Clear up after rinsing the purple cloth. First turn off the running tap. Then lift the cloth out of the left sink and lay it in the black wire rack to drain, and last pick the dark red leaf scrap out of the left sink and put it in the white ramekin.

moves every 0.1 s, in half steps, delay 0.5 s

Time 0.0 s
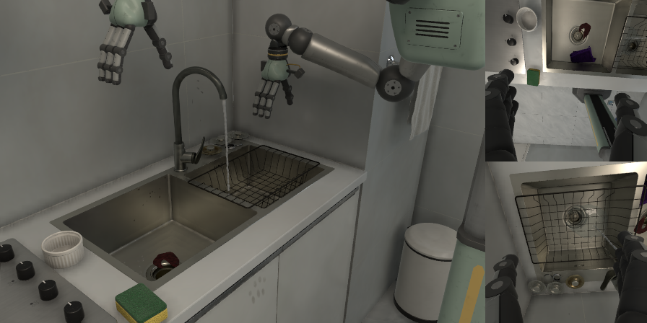C525 R523610579500600500436501423126t500425645i523574647m500574647r477574647e601582544 L445557479501600500564499577126t500576645i523426647m500426647r477426647e488461421

R504498499 L504498499
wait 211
R490508512504496509500t500501500i500499500m500499500r500499500
R476518523509490517500t500504500i500496500m500496500r500496500
R465524531512488522500t500508500i500492500m500492500r500492500
R460526536515486526500t500510500i500490500m500490500r500490500
R460528536515484528500t500510500i500489500m500489500r500489500
R457530534515484530500t500509499i500489499m500489499r500489499
R453530531515484530500t500507499i500490499m500490499r500490499
R450530529517484529500t500506500i500496500m500496500r500496500
R450530525517486527500t500506500i500497500m500497500r500497500
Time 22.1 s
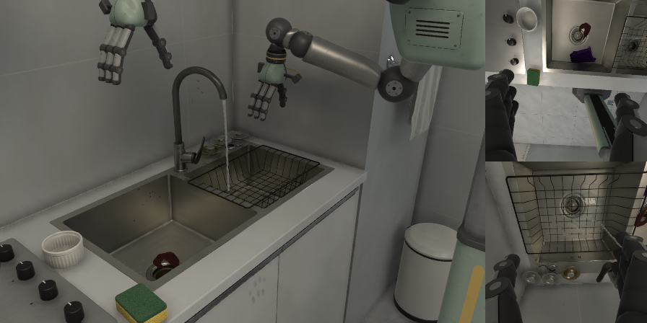C525 R518614583490599506441499419123t500428645i523569647m500569647r477569647e602583544 L445557479501600500564499577126t500576645i523426647m500426647r477426647e488461421

R451530521515486528500t500504502i500495501m500495501r500495501
R456524516512488524500t500497500i500499500m500499500r500499500
R468520512509490519500t500500499
R485508507t500502499i500501500m500501500r500501500
Rt500513500i500494500m500494500r500494500
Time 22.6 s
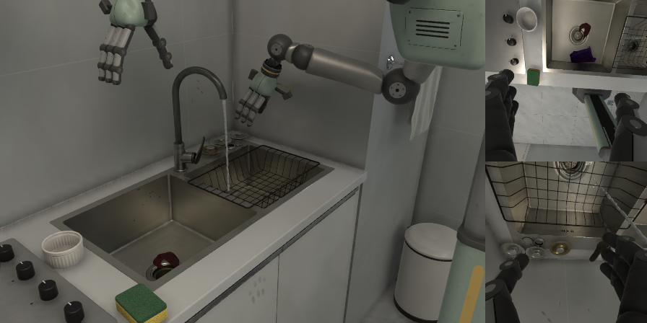C525 R504622592464592516454497411096t500441645i523554646m500554646r477554646e604584543 L445557479501600500564499577126t500576645i523426647m500426647r477426647e488461421

R502498500t500502500i500501500m500501500r500501500
Rt500501500i500501500m500501500r500501500
hold
hold
hold
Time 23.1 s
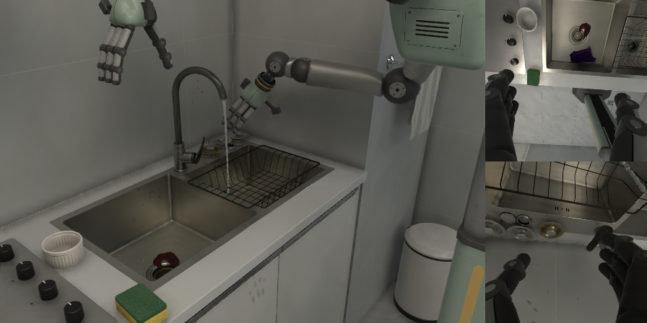C525 R493628596447582520463499407093t500442645i523553647m500553647r477553647e605584544 L445557479501600500564499577126t500576645i523426647m500426647r477426647e488461421

hold
hold
hold
R504498499
hold
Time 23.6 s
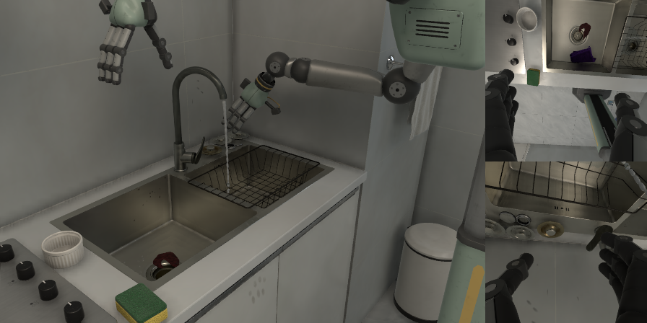C525 R493628596447582520463499407089t500446645i523553647m500553647r477553647e605584544 L445557479501600500564499577126t500576645i523426647m500426647r477426647e488461421

hold
hold
hold
hold
hold
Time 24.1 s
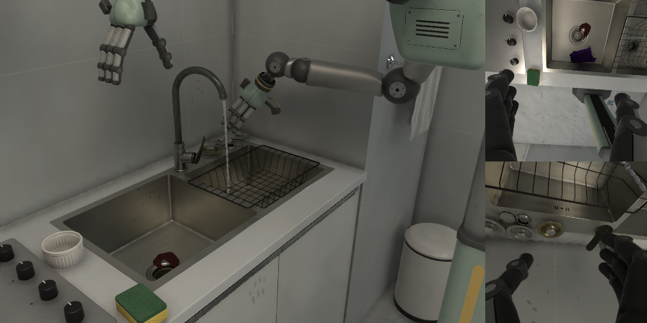C525 R493628596447582520463499407089t500446645i523553647m500553647r477553647e605584544 L445557479501600500564499577126t500576645i523426647m500426647r477426647e488461421

hold
hold
hold
hold
hold
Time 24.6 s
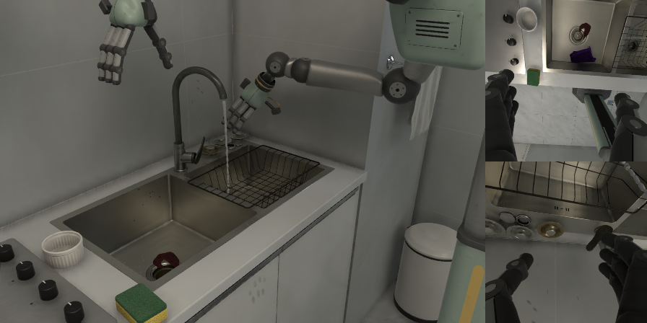C525 R493628596447582520463499407089t500446645i523553647m500553647r477553647e605584544 L445557479501600500564499577126t500576645i523426647m500426647r477426647e488461421

hold
hold
hold
hold
hold
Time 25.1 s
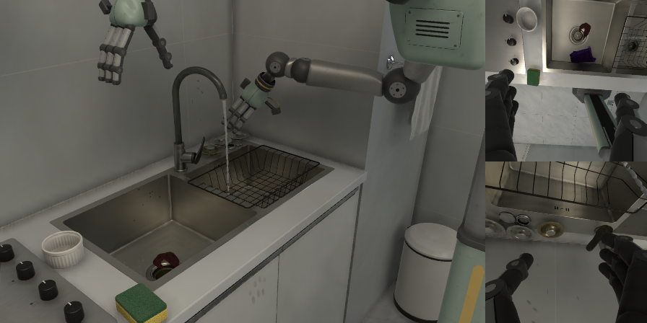C525 R493628596447582520463499407089t500446645i523553647m500553647r477553647e605584544 L445557479501600500564499577126t500576645i523426647m500426647r477426647e488461421

hold
hold
hold
hold
hold
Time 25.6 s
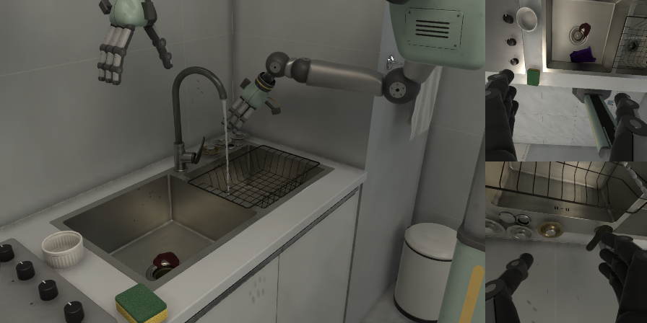C525 R493628596447582520463499407089t500446645i523553647m500553647r477553647e605584544 L445557479501600500564499577126t500576645i523426647m500426647r477426647e488461421

hold
hold
hold
hold
hold
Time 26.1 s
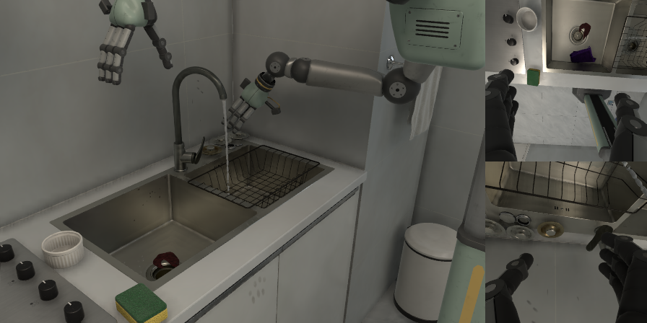C525 R493628596447582520463499407089t500446645i523553647m500553647r477553647e605584544 L445557479501600500564499577126t500576645i523426647m500426647r477426647e488461421

hold
hold
hold
hold
hold
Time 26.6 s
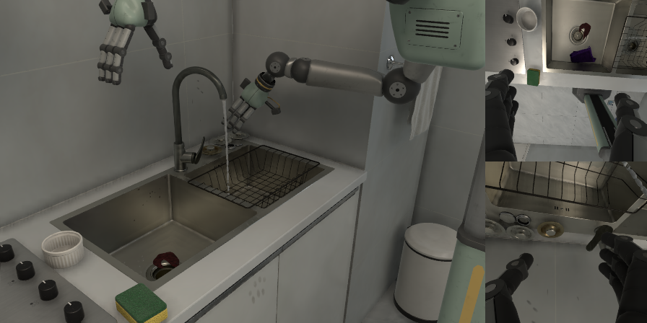C525 R493628596447582520463499407089t500446645i523553647m500553647r477553647e605584544 L445557479501600500564499577126t500576645i523426647m500426647r477426647e488461421

hold
hold
hold
hold
hold
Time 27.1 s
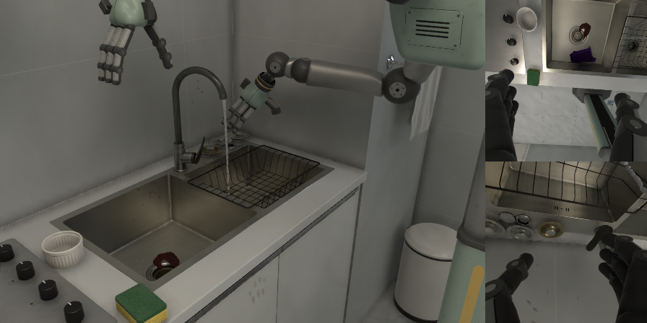C525 R493628596447582520463499407089t500446645i523553647m500553647r477553647e605584544 L445557479501600500564499577126t500576645i523426647m500426647r477426647e488461421

hold
hold
hold
hold
hold
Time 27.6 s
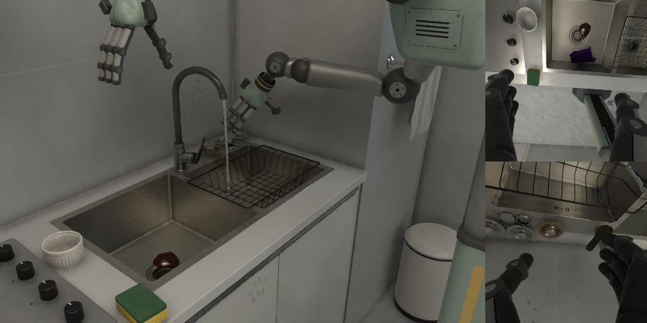C525 R493628596447582520463499407089t500446645i523553647m500553647r477553647e605584544 L445557479501600500564499577126t500576645i523426647m500426647r477426647e488461421

hold
hold
hold
hold
hold
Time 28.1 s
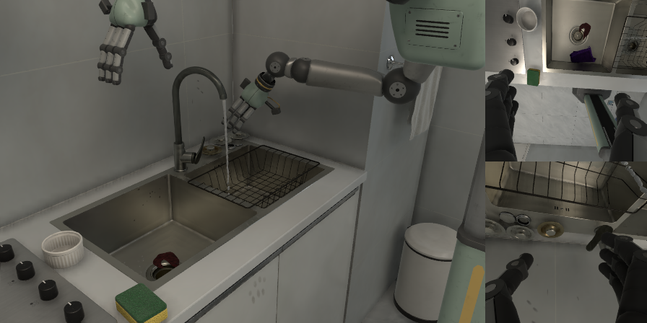C525 R493628596447582520463499407089t500446645i523553647m500553647r477553647e605584544 L445557479501600500564499577126t500576645i523426647m500426647r477426647e488461421

hold
hold
hold
hold
hold
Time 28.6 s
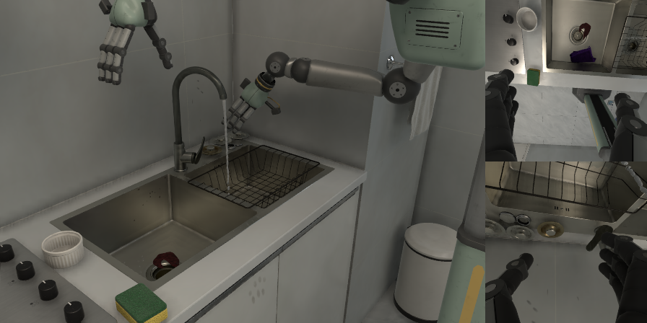C525 R493628596447582520463499407089t500446645i523553647m500553647r477553647e605584544 L445557479501600500564499577126t500576645i523426647m500426647r477426647e488461421

hold
hold
hold
hold
R487524506
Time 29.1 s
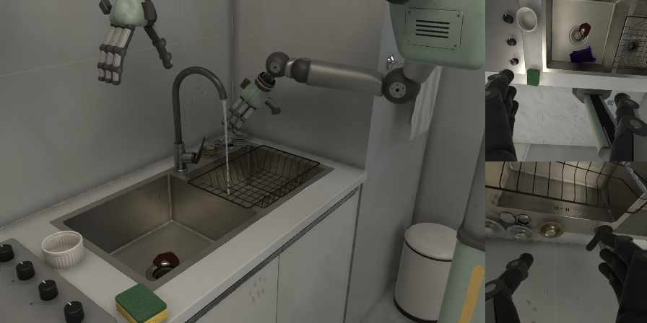C525 R493628596447582520463499407089t500446645i523553647m500553647r477553647e605584544 L445557479501600500564499577126t500576645i523426647m500426647r477426647e488461421

R472550511e468484516
R466558512e460478517 L502498502
R465554510
R468548512
R471536509
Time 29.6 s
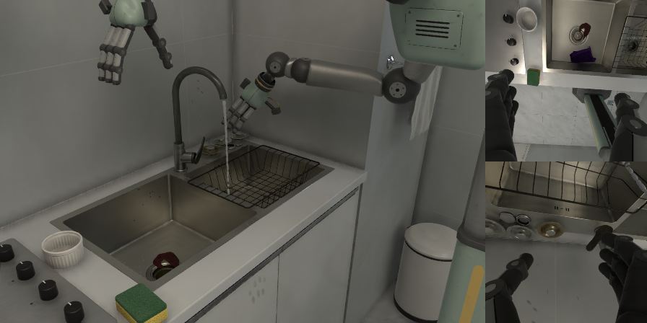C525 R493628596446582520463499407089t500446645i523553647m500553647r477553647e604583545 L445557479501600500564499577126t500576645i523426647m500426647r477426647e488461421

R473522507
R476508504
R478500504
R478498504
R476496504
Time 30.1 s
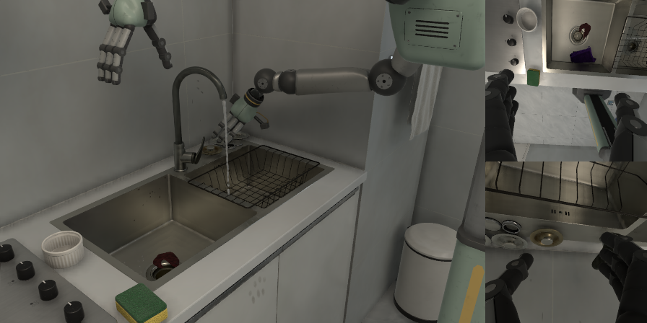C525 R484642599447582520463499407089t500446645i523553647m500553647r477553647e596578549 L445557480501600500564499577126t500576645i523426647m500426647r477426647e488461421

R478496502
R488496500
R496496501r500503500
hold
Rr500504500
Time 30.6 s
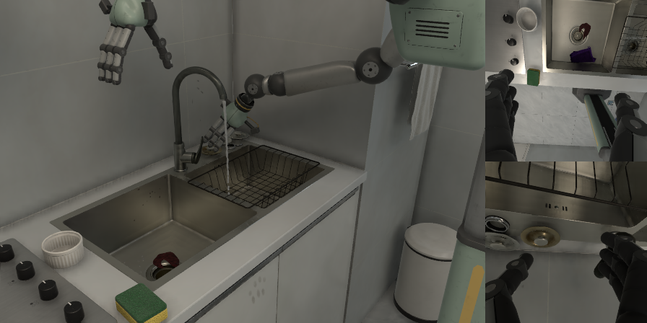C525 R477646601447582520463499407089t500446645i523553647m500553647r477552647e587572553 L445557479501600500564499577126t500576645i523426647m500426647r477426647e488461421

Rr500505500
hold
R492496501r500506500
R488496502
R488496502502502502500r500507501
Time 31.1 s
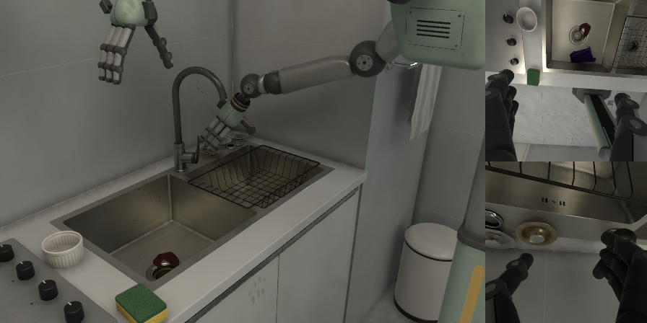C525 R474646601446582519464498407089t500446645i523553647m500553647r477550646e583568554 L446557480501600500564499577126t500576645i523426647m500426647r477426647e488461421

L500500502
Rr500508501
hold
R492496499r500508500 L502504498t500498500i500502500m500502500r500502500
R511492496500506500500r500509500 L515520481506498501500t500495500i500505500m500505500r500505500
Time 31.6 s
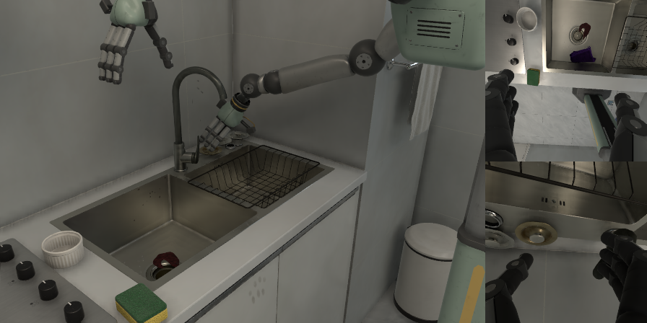C525 R474646601446582519465498406089t500446645i523553647m500553647r477551646e582567555 L446557479501600500564499577126t500576645i523426647m500426647r477426647e488461421

R537486489 L528538465515494503500t500491500i500509500m500509500r500509500
R560470483r500504500 L540546450519492505500t500490500i500510500m500510500r500510500
R575450477r500496500e574558460 L549548447519492505500t500490500i500511500m500511500r500511500
R591450474500504498500r500494500 L554550450519492505500t500492500i500511500m500511500r500511500
R598464470499506496500 L551550456519492505500t500493500i500509500m500509500r500509500
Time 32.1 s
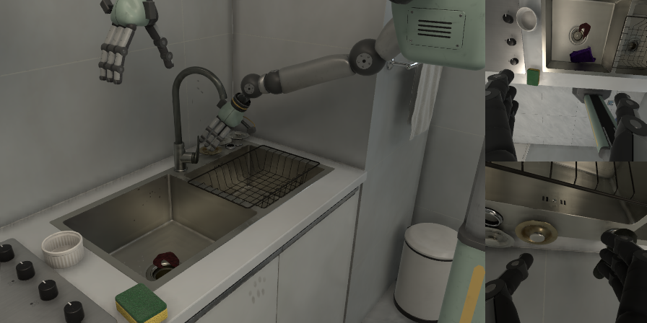C525 R474646601446582519466499406089t500446645i523553647m500553647r477551647e583567555 L446557480501600500564499577126t500575645i523426647m500426647r477426647e488461421

R588484470499508496500 L540546462517492505500t500494500i500504500m500504500r500504500
R572496471499508496500 L531542466515492503500t500494500i500503500m500503500r500503500
R568502470501506496500 L531542470513494502500t500496501i500504500m500504500r500504500
R572500469501506494500e563518477 L534544476513496502500t500503499i500501500m500501500r500501500e545666454
R579500466499508494500e565514476 L539548477511496502500t500501499e555652468
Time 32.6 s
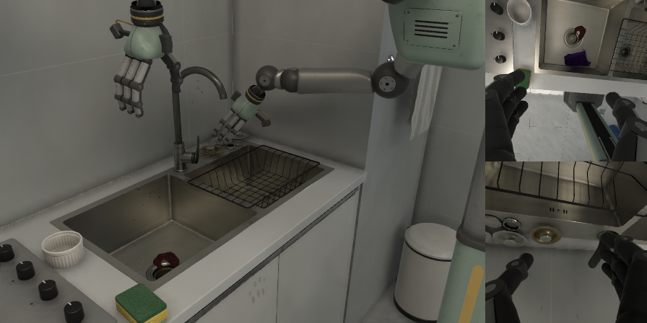C525 R489637596447582520463499407089t500446645i523553647m500553647r477556647e601582545 L455570468497599516559489580104t500563645i523441647m500441647r477441647e491475394

R587498462499510494500e574512481 L543556478509496503500t500498499i500500499m500500499r500500499e560604473
R593498461499510494500 L543560488507496503500t500487500i500506500m500506500r500506500e553560476
R598500458499510494500 L540566505t500498500i500500499m500500499r500500499e529536491
R598502456499510494500 L533568525498500500500t500499500i500499500m500499500r500499500
R585502463499508494500 L522556535494502499500e467486520
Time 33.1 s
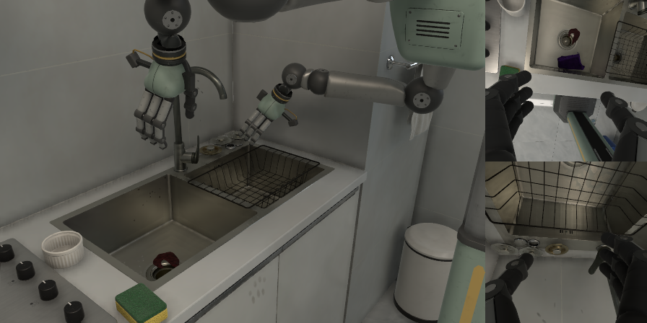C525 R509635588451584524457501410089t500446645i523553647m500553647r477554647e620590538 L463581460492595530555479581092t500557646i523448647m500448647r477448647e502512373

R566502470499506494500 L512540534492504499500e458486528
R552502474497504494500 L506528532494504499500e461498533
R548502475497504494500 L507526529493502497500e472528535
R556502472497506494500 L510528533489502498500e476562551
R567504466495506493500 L510530547487506498500e473584576
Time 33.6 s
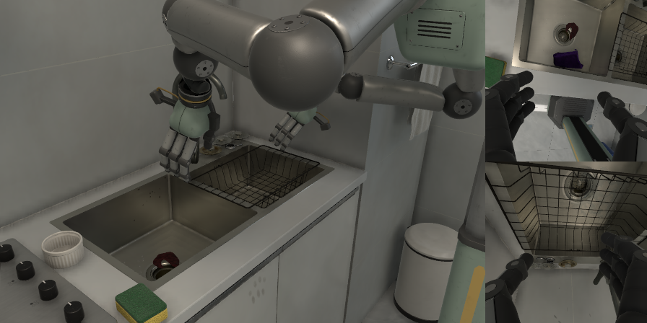C525 R537635575459587528448503414089t500446645i523553647m500553647r477553647e649590536 L474600460490594533553477581087t500553645i523448646m500448646r477448646e510528371

R572506461492506491500 L508528557485508497500e461564588
R570508461492504491500 L507528560485508497500e447524589
R568508462492504491500 L502526557484506499500e442494583
R572510457492504489500 L504530556483506497500e443486589
R578510450490504488500 L503532562481508497500e445484603
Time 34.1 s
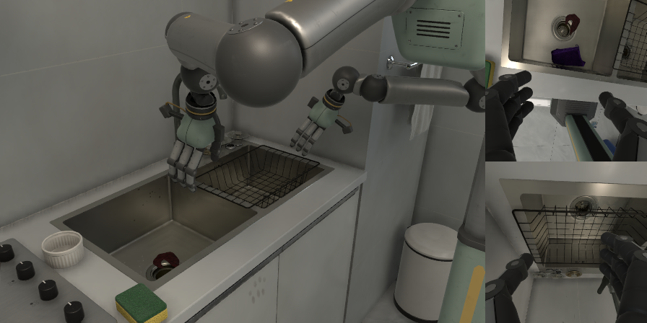C525 R550635569464589528445504417089t500446645i523553647m500553647r477553647e659588540 L475608467492596527555481582089t500554645i523448646m500448646r477448646e503534379

R586512444487506486500 L503534564481508497500e451484614
R591514441485506484500 L503530560483508497500e464486608
R590514444485504484500 L502524546486506498500e478490585
R589514440485504486500 L504512524
R585514442487506486500
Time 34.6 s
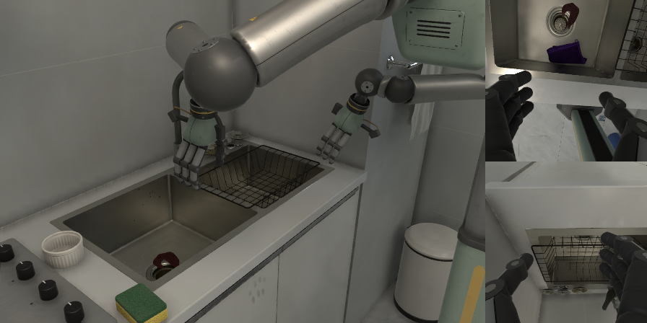C525 R569638558473594523441503419089t500446645i523553647m500553647r477553647e673582544 L476617483497599513559491580089t500554645i523448646m500448646r477448646e490540403

R571512453490504488500
R547508467492502491500
R523504482
hold
hold
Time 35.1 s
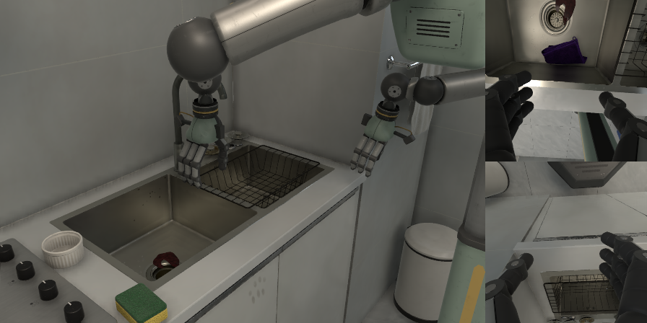C525 R592641542486598511438500421089t500446645i523553647m500553647r477553647e688574539 L476625496500600500564500577089t500554645i523448646m500448646r477448646e481538426

R502500500
hold
hold
R504498497 L504496497
R504498497 L504496497
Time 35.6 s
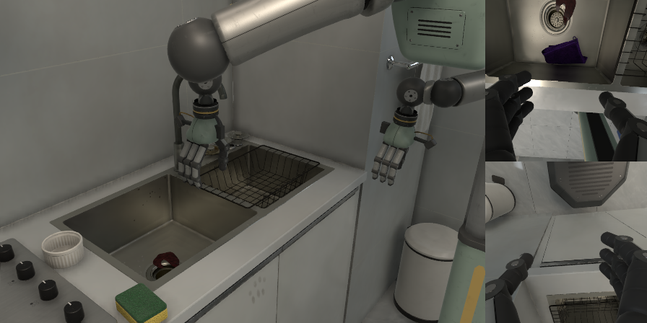C525 R603643535493600505436500423089t500446645i523553647m500553647r477553647e694570535 L476625496500600500564500577089t500554645i523448646m500448646r477448646e482538426

hold
hold
R502500500
R502504500e496508503 L504504497e498504500
R504514499e497518505 L504512497e498514500
